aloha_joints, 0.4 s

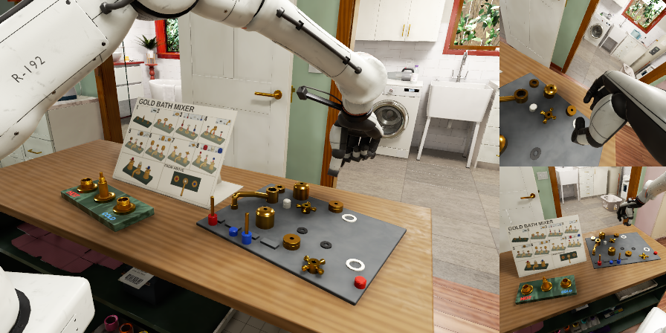R joints 52 45 70 24 45 -61, 613 -542 149, 6 9 -99, 91 -41 1, 25, tips 23 34 155, 24 99 156, 9 62 105, -14 57 94, -31 55 85. Torso joints 547. Base. Camera -191 -369 464, 93 6 -36, 8 -100 2
[0.914, 0.785, 1.214, 0.422, 0.783, -1.064, 0.18, 0.023, 0.034, 0.155, 0.024, 0.099, 0.156, 0.009, 0.062, 0.105, -0.014, 0.057, 0.094, -0.031, 0.055, 0.085, 0.547, 0.000, 0.000, 0.000]

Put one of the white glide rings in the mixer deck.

[0.953, 1.009, 1.036, 0.493, 0.749, -1.143, 0.18, 0.023, 0.034, 0.155, 0.024, 0.099, 0.157, 0.009, 0.062, 0.105, -0.014, 0.057, 0.093, -0.030, 0.055, 0.084, 0.547, 0.000, 0.000, 0.000]
